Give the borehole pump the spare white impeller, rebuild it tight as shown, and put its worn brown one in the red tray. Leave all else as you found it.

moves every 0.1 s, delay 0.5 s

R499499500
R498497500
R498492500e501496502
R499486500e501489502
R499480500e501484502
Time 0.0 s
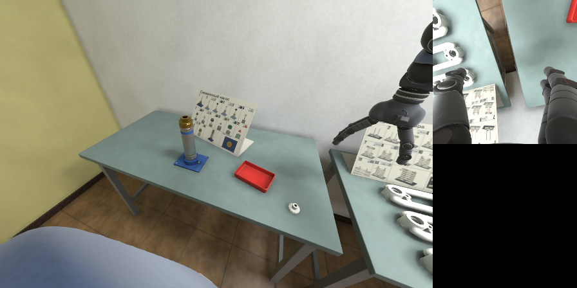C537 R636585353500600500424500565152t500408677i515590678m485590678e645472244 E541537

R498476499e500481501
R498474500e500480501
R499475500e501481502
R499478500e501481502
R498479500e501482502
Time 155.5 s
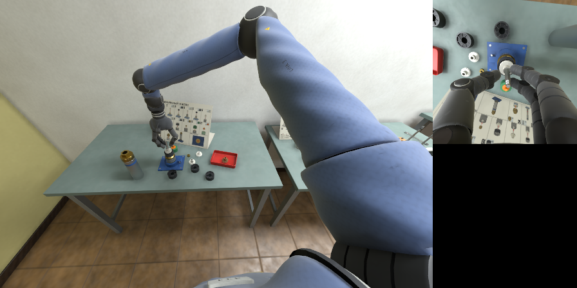C541 R429635403499600500400499494022t500477677i515522678m485522678e529509378 E484541

R543500479
R546510478
R546516478
R544520479e539509503
R543522479
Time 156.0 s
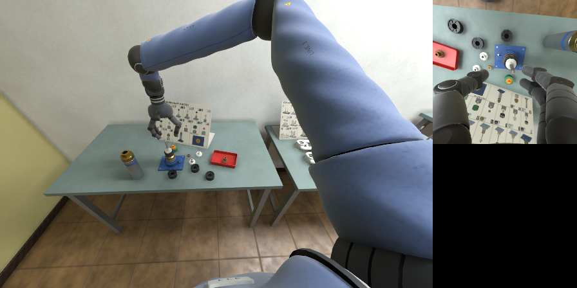C541 R436617400499600500400499494066t500455677i515543678m485544678e537498374 E484541

R542525479500501499500
R541528480
R538531482e531518503
R536535482e528520503
R532538484e523524504
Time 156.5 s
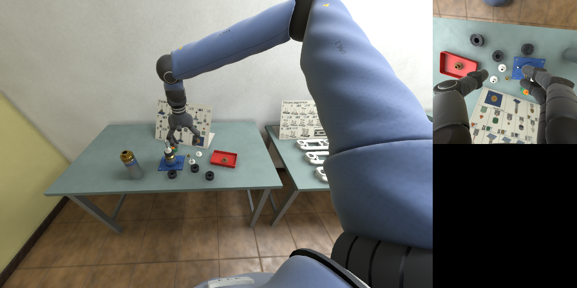C541 R460625389499600500400499494067t500454677i515544678m485544678e560498376 E484541

R527541487e519529506
R518540490e511528507
R510534494e504524506
R504521496
R501508498
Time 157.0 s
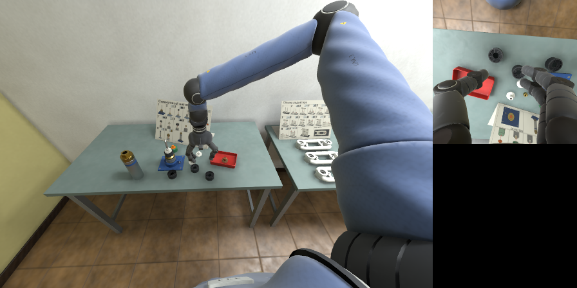C541 R482643379500600500400500495067t500454677i515544678m485544678e579507377 E484541

R499500499
hold
hold
hold
hold
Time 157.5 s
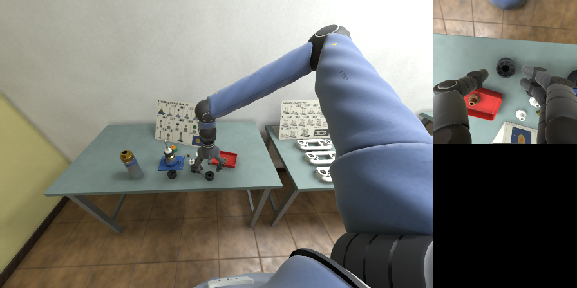C541 R489660375500600500400500495067t500454677i515544678m485544678e583519380 E484541

R499512499t500505500i500495500m500495500
R499525499
R500527499t500505500i500495500m500495500
R500520499t500505500i500495500m500494500e496514504
R499510498500500500500t500505500i500495500m500494500
R499502498t500505500i500495500m500494500
Rt500505500i500495500m500494500
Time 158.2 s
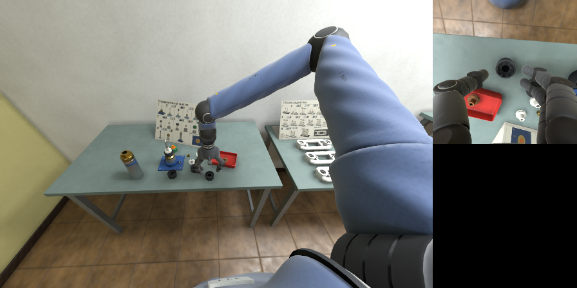C541 R489662376500600500400500495065t500455677i515543678m485543678e583521381 E484541

Rt500505500i500495500m500494500
Rt500501500i500495500m500499500
Rt500503499i500498500m500497499
Rt500508498i500496499m500494498
R499498499t500513496i500493497m500490497
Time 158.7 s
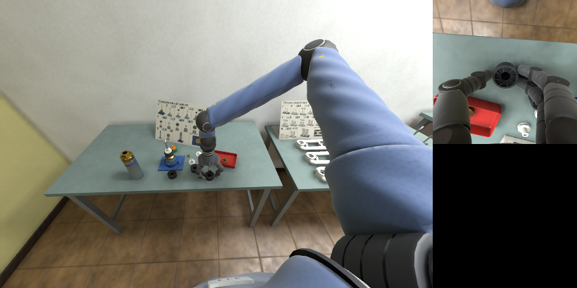C541 R489672375500600500400500495049t500463677i515535678m485534678e580528383 E484541

R500493499t500514496i500492497m500490497
R499485499i500491498
R495472501m500489497
R490461502e500476494
R484456505e493473494
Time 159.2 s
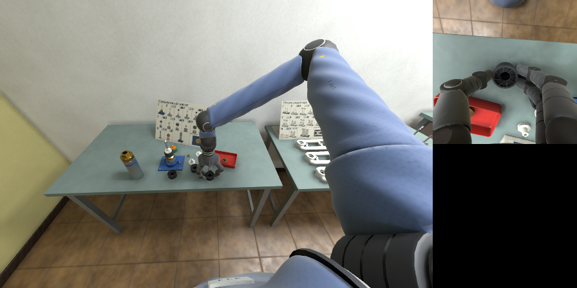C541 R489672376500600500400500495044t500465677i515532678m485532678e581528383 E484541

R477456509e488475495
R472459511e483477496
R469461513e479479497
R468464513e476483498
R466465514e474483497
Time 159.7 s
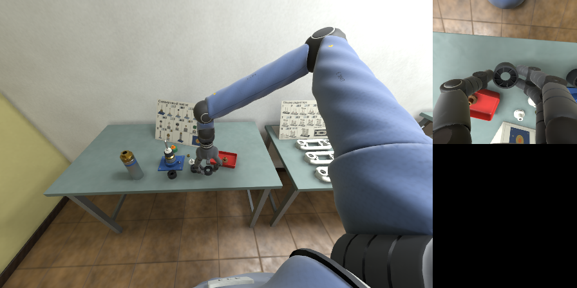C541 R486658377500600500400500495043t500466676i515532678m485532678e581520381 E484541

R465468514e472485497
R463468515e470487497
R461471515e468488497
R461473515e466490497
R460475516e464492497
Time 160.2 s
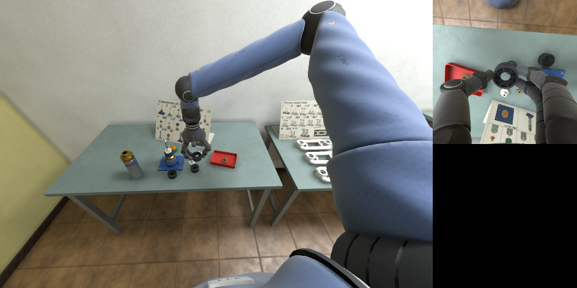C541 R469636385500600500400500495043t500466676i515532678m485532678e568505378 E484541

R458477517e462494496
R457482517e459498496
R458488517500501500500e458502496
R467501514e465508499
R478514509
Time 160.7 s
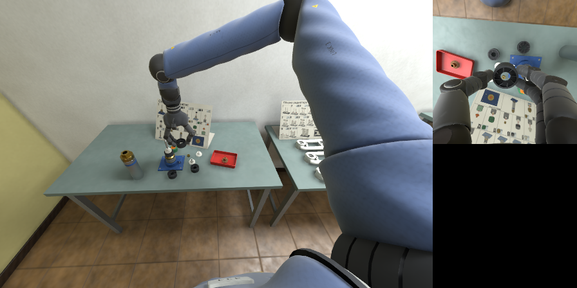C541 R450622393500600500400500495043t500466676i515532678m485532678e554499376 E484541

R489521504
R496523500
R500513499
R500503498
hold
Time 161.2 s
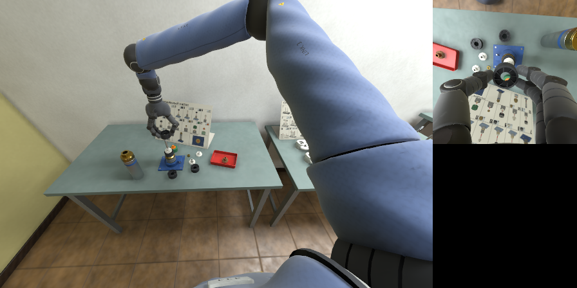C541 R430617402501600499400501496043t500466676i515532678m485532678e533498374 E484541

hold
R498509499
R498519499501500500500
R498526499e495516505
R499527498e496517505
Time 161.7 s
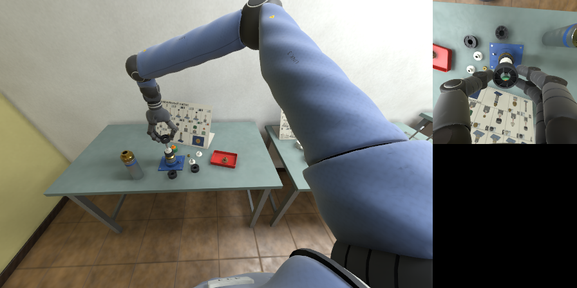C541 R428625403500600499400500496043t500466676i515532678m485532678e529503375 E484541

R500526498e498519506
R500522499e497517505
R499511499e499510503
Re499505501
hold
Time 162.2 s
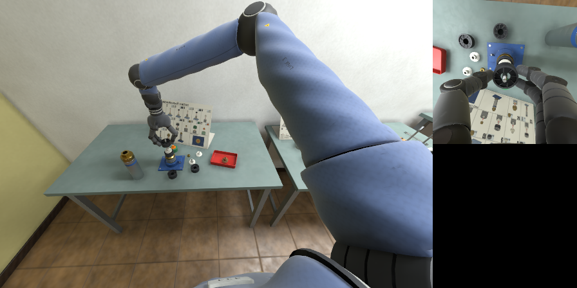C541 R428634403500600500400500496043t500466676i515532678m485532678e528508377 E484541

hold
R500499499
R500501499
R500503499500499500500
R500503499
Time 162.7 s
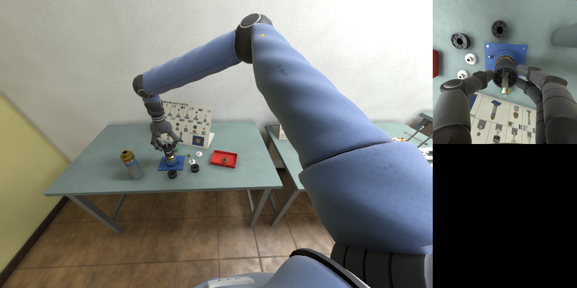C541 R428642403500600500400500496043t500466676i515532678m485532678e527513378 E484541

R500502499
R499502498
R499502498
R499503499
R499503499
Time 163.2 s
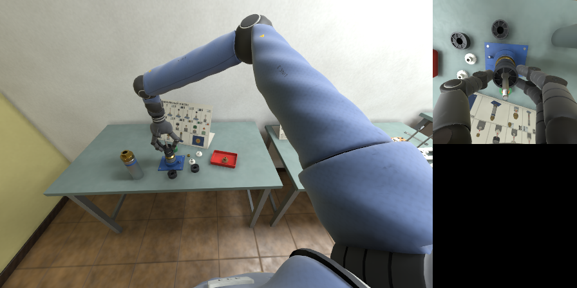C541 R428643403500600500400500495043t500466676i515532678m485532678e527514379 E484541

hold
R500499499
R500499499
hold
hold
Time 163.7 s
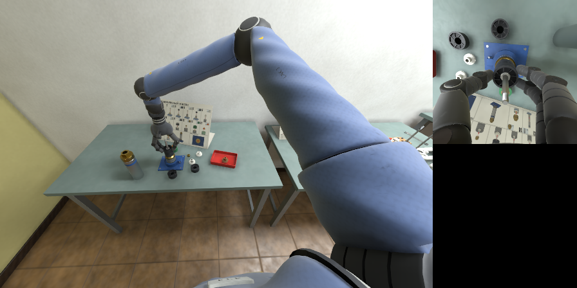C541 R428645403500600500400500495043t500466676i515532678m485532678e527515379 E484541

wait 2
Rt500510498i500492498m500491498
R499499498500499500500t500504499i500497499m500496499
Rt500499500i500501500m500501500
R500498499t500498500i500502500m500502500
R500491499t500497500i500503500m500503500
R499481499t500497500i500504500m500504500
R499469498t500497500
R500461498i500503500m500503500
R500456499t500499500e503476492
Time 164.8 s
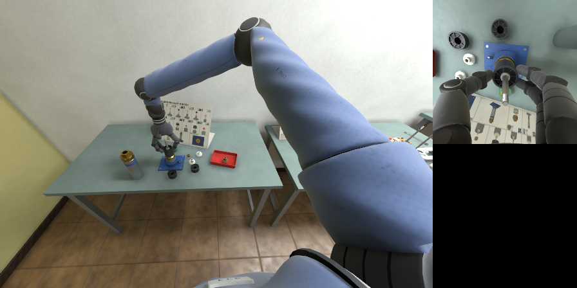C541 R428645402500600500400500494045t500465676i515532678m485532678e527515379 E484541

R501456499e502476491
R505459501e506478492
R513468505e512484495
R525485511e521493500
R536505515e528504505
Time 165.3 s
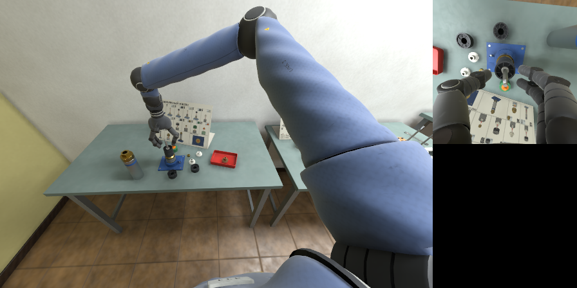C541 R428633402500600500400500494054t500461676i515537678m485537678e529509377 E484541

R539520518e530512508
R538528517e528517510
R535533515e525520510
R533535514500501500500e523523510
R531537513e521524509
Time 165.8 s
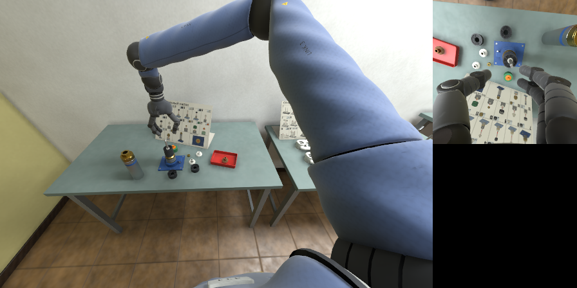C541 R434615406500600500400500494055t500461676i515538678m485538678e536498375 E484541

R530539512e519525509
R528542511e516527509
R525543510e513527508
R518540507
R510532504
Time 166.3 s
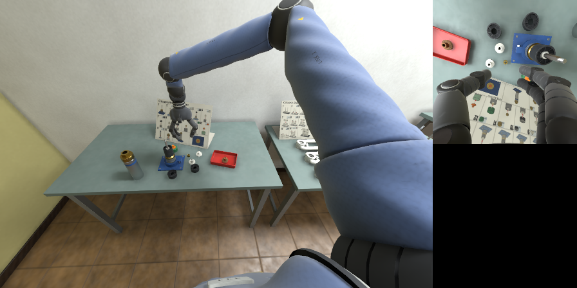C541 R455631415500600500400500494055t500461676i515538678m485538678e551506379 E484541

R505519502
R501507499
R499500498
hold
hold
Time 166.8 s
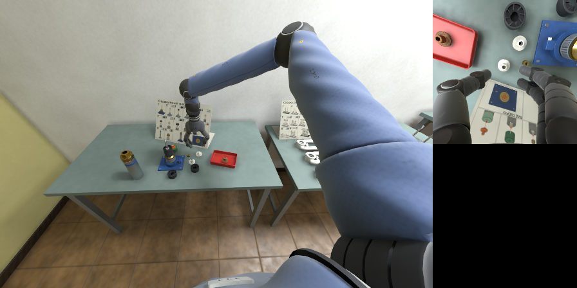C541 R469655421500600499400500495055t500461676i515538678m485538678e559519383 E484541

hold
hold
R499504499500501500500t500505500i500495500m500495500
R499510499
R499513499t500505500i500495500m500495500
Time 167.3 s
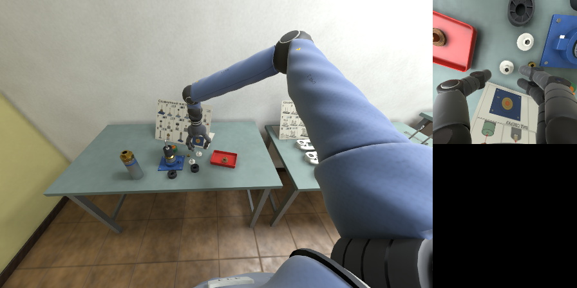C541 R470660422500600500400500495055t500461676i515538678m485538678e560522384 E484541

R499511499t500505500i500495500m500495500
R499509499t500505500i500495500m500495500
R499508499t500505500i500495500m500495500
R500507499t500505500i500495500m500495500e495504501
R500506499t500505500i500496500m500495500e496504501
R499503499501500500500t500505500i500496500m500495500
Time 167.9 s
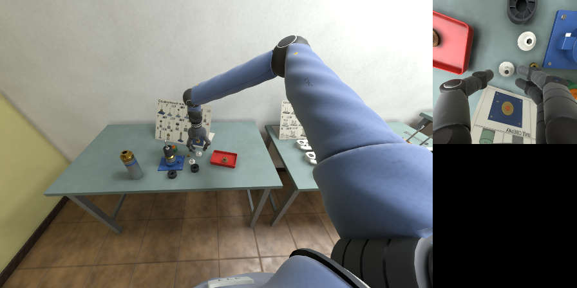C541 R470665422500600499400500496044t500466676i515533678m485533678e559525384 E484541

Rt500505500i500496500m500495500
Rt500505500i500496500m500495500
Rt500505500i500496500m500495500
Rt500505500i500496500m500495500
Rt500505500i500496500m500495500
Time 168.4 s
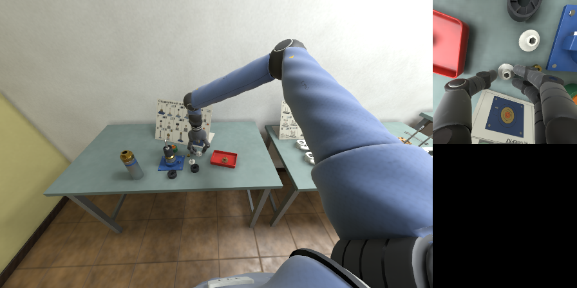C541 R470670422500600500400500496029t500474676i515526678m485525678e558528385 E484541

Rt500505500i500496500m500495500
Rt500505500i500496500m500495500
Rt500505500i500496500m500495500
Rt500502500i500495500m500495500
Rt500499500i500501500m500494500
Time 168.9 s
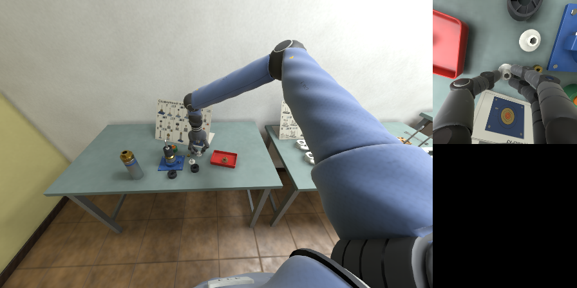C541 R470670422500600500400500496015t500482676i515520678m485518678e558528385 E484541

Rt500501500i500499500m500497500
Rt500505498i500498499m500498498
Rt500508497i500495498m500496497
hold
Rt500506498m500495498
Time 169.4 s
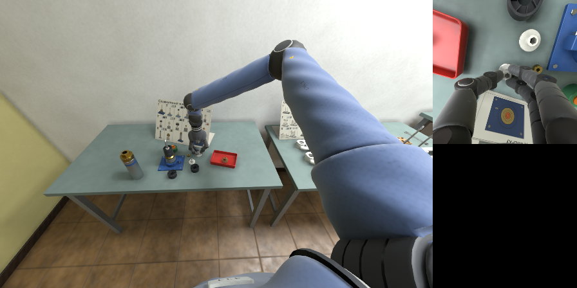C541 R470670422500600500400500496005t500486677i515515678m485512679e558528385 E484541

hold
hold
R500492499
R499484498i500495498m500495498
R495469497
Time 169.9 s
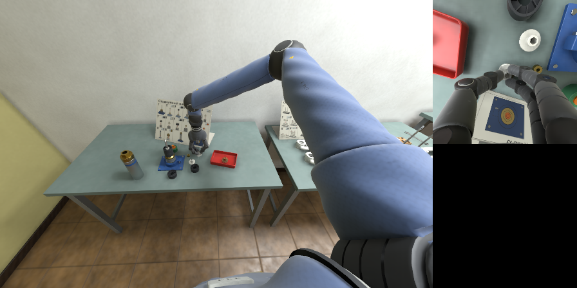C541 R470670422500600500400500496004t500487676i515515678m485512678e558528385 E484541

R491457494t500506497
R485450492t500507497m500494498e493472493
R479451489i500494498e485473493
R473451487t500507497m500493498e482475493
R471454486e480478493
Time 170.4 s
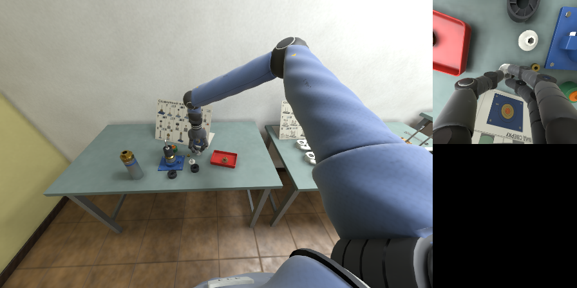C541 R470666422500600500400500496003t500487677i515515678m485511678e559526385 E484541

R469457485e477478492
R468459484
R465460483
R462463482
R461469481
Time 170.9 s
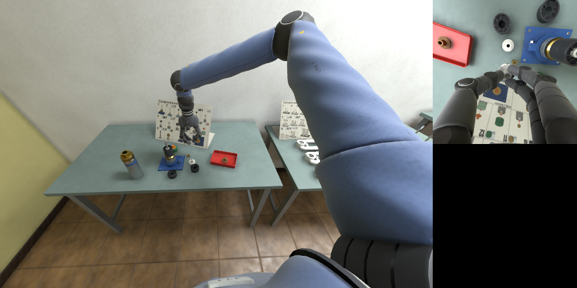C541 R459640417500600501400500496003t500487676i515514678m485511678e556512381 E484541

R460476480e465489491
R469492484e470498495
R479506490
R490511495
R497506498
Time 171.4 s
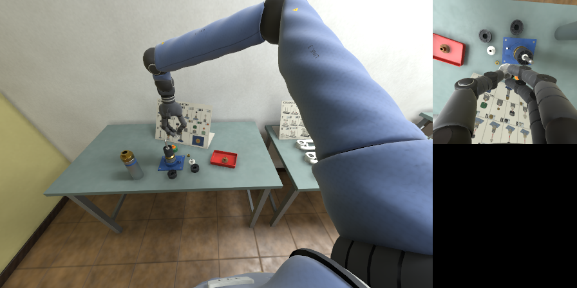C541 R440619408499600500400500495003t500487676i515514678m485511678e543500376 E484541

R500502498500500500500
hold
hold
R499499499
hold
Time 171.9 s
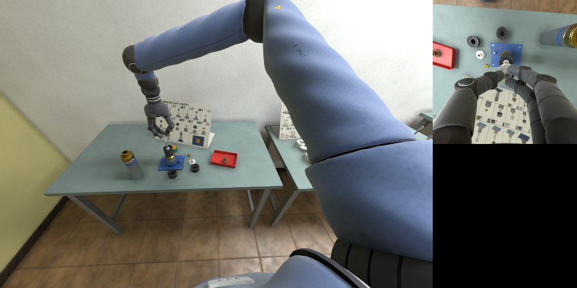C541 R429618403500600500400500496003t500487676i515514678m485511678e531499374 E484541

hold
R500500499
R500501500500499500500
R500503500
R499504499
R499504499
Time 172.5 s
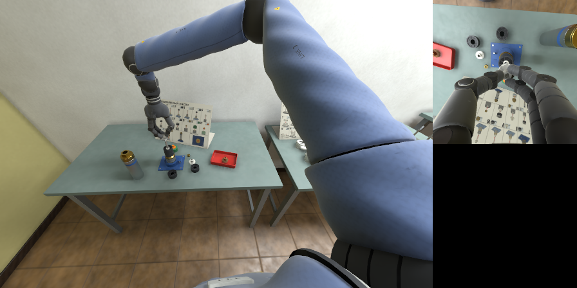C541 R429618403500600500400500496003t500487676i515514678m485511678e531500374 E484541

R499503499
R500503499
R500503498
R499503498
R499503499
